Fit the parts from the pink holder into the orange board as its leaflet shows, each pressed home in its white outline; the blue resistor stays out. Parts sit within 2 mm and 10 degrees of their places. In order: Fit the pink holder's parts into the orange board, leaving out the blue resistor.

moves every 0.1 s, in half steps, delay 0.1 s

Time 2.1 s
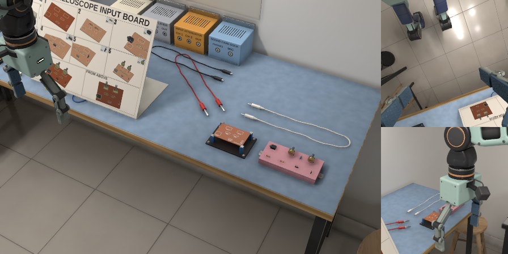C544 R416677453499600500420500560138e378597375

hold
B503498500
B511495500
B522489500
B532484500
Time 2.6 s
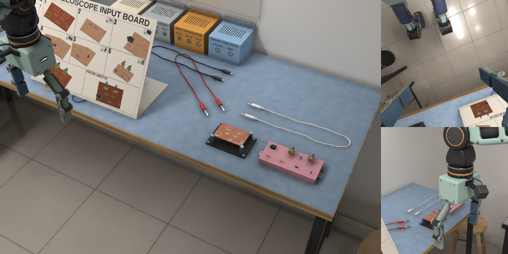C544 R419676455500600500420500560138e380597376

B541479500
B548476501
B554473501
B557472500
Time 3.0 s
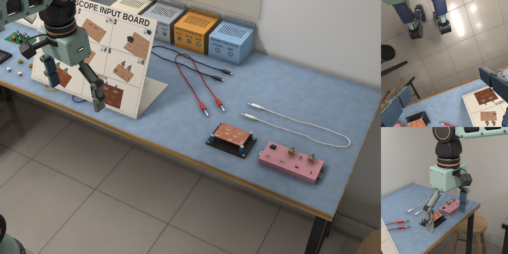C544 R438677464500600500420500560138e397597385

B557471500
B557471501
B553473501
B547477500
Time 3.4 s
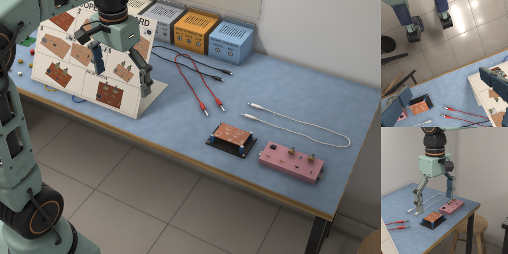C544 R463677477499600500420500560138e422597397

B539481500
B531484500
B522489500
B511495500
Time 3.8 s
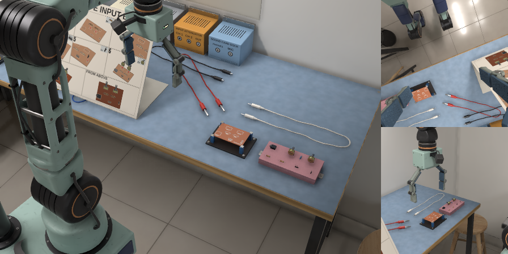C544 R480677486499600500420500560138e441597407

hold
hold
hold
hold
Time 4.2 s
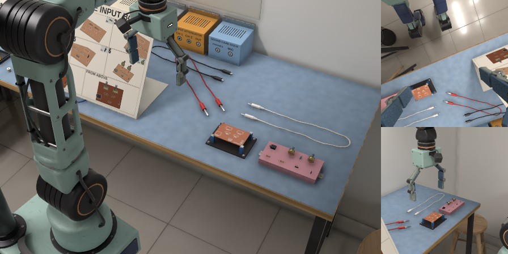C544 R481677486499600500420500560138e443597408

R502500499500498500500
R518502497500484500500
R536504493500470500500
R555506490500464500500
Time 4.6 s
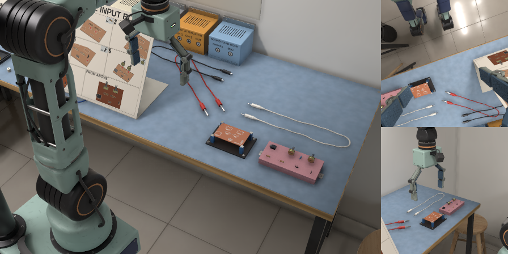C544 R483677486499600500415500553138e443597408

R569508487500464500500
R579510486500464500500
R581512486499462498500
R579512485499462498500
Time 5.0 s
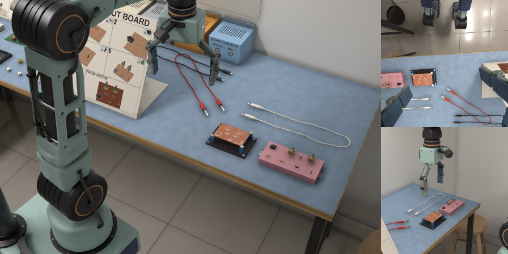C544 R499679484499600500404499527138e448598412

R579514485499464498500
R581516484499464498500
R581516486499464498500
R581516486499464498500
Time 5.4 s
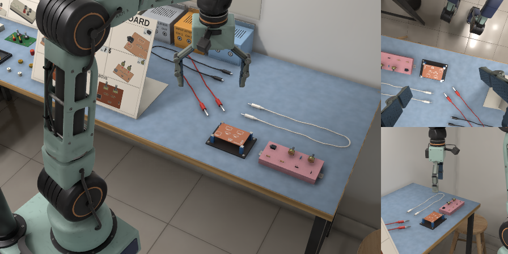C544 R517682480499600499400499499138e456599418

R579518485500464500500
R577520485502462499500
R579524486501462498500
R579524485499464498500
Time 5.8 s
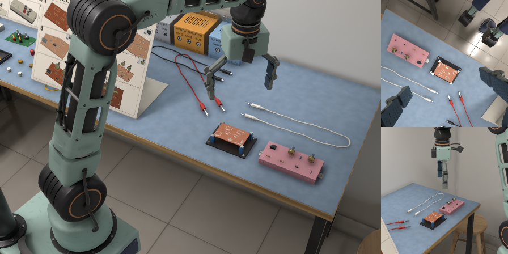C544 R534686478499600500404499470138e466602423

R577526485499464498500
R575528486501464498500
R576532488501464498500
R574536488499464498500
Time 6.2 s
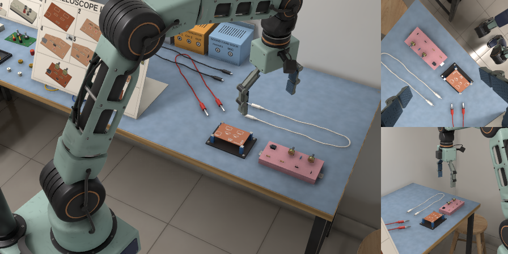C544 R551692475499600500416499445138e478608427

R571538487499462498500
R565538487499464498500
R557538489501464498500
R544532493501464498500
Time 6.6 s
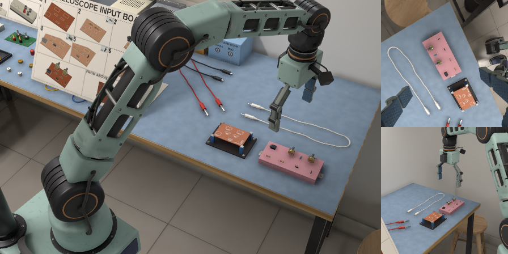C544 R566700472499600500435499424138e490615429

R527522494499466498500
R514512498499478498500
hold
hold
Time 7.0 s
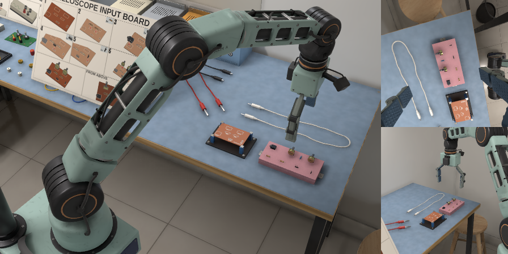C544 R572705472500600500452500412138e496620429

hold
R487508500500500500460
R473516500500500500460
R459526502500502500460
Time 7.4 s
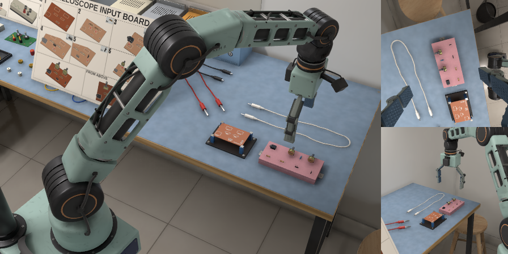C544 R569706471500600500452500412128e494618429

R450536500500502500460
R448544499500500500460
R450548500501500502460
R459548502501500502460
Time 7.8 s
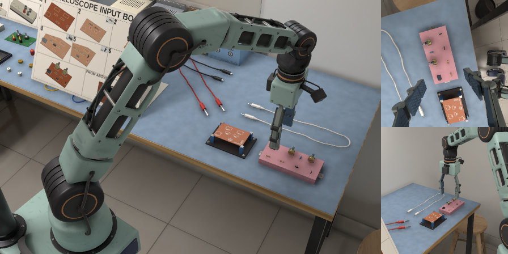C544 R559714471500600500451500413079e490614428

R471544500500500500460
R483536499500500500460
R492528500500500500467
R498518499
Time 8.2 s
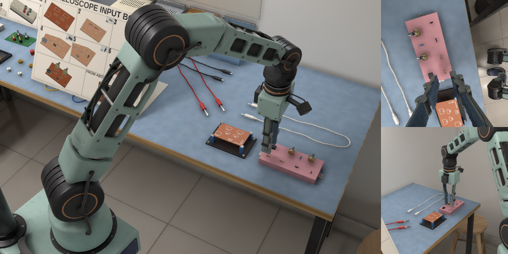C544 R554723471500600500451500413021e488613428

R498512501
R500506500
hold
hold
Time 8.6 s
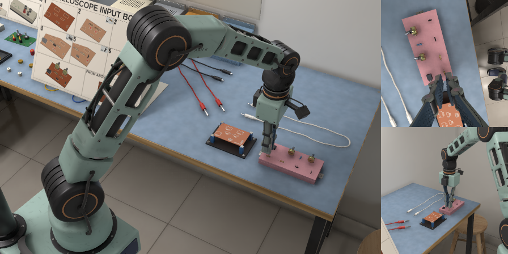C544 R553726471500600500451500413009e489614428

R499512498
R501524498
R501524498
R500518500
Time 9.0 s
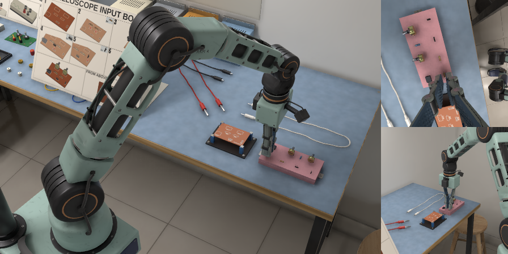C544 R554729471500600500451500413009e490615429

R500512500
R500508500
hold
hold
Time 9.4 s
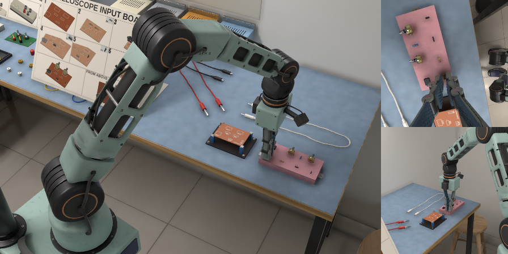C544 R553731471500600500451500413009e491616429

hold
R500500500500500500491
hold
hold
hold
